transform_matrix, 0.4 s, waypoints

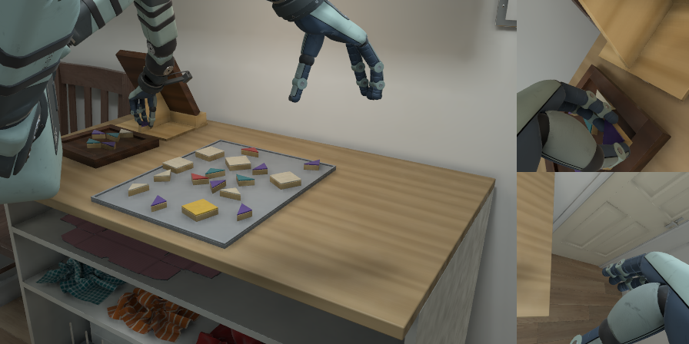R 481 -251 337, 0 0 -100, 100 0 0, 81, tips 13 -10 103, 18 89 104, 3 90 105, -11 90 102. L 318 553 77, 1 0 -100, 49 -87 0, 22, tips 13 -21 105, 21 -54 106, 5 -58 106, -8 -35 51. Base. Camera 196 -854 499, 28 88 -38, 96 -30 0
right matrix: 0.000 1.000 -0.002 0.481 1.000 0.000 0.001 -0.251 0.001 -0.002 -1.000 0.337; gripper: 0.081; thumb: 0.013 -0.010 0.103; index: 0.018 0.089 0.104; middle: 0.003 0.090 0.105; ring: -0.011 0.090 0.102
left matrix: 0.872 0.490 0.005 0.318 0.490 -0.872 0.000 0.553 0.005 0.003 -1.000 0.077; gripper: 0.022; thumb: 0.013 -0.021 0.105; index: 0.021 -0.054 0.106; middle: 0.005 -0.058 0.106; ring: -0.008 -0.035 0.051
base: 0.000 0.000 0.000

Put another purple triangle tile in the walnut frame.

right matrix: 0.000 1.000 -0.002 0.480 1.000 0.000 0.001 -0.251 0.001 -0.002 -1.000 0.337
left matrix: 0.551 0.835 -0.003 0.196 0.835 -0.551 0.008 0.608 0.005 -0.007 -1.000 0.071; gripper: 0.008; thumb: 0.013 -0.027 0.103; index: 0.020 -0.053 0.105; middle: 0.005 -0.053 0.104
